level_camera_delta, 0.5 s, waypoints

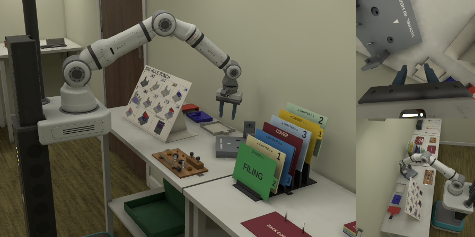R 225 730 2054, -5 99 11, -94 -9 33, 46. Base. Camera 850, 0 34 94, 100 0 0

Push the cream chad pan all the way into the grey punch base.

R501508527492431489497 B500500500
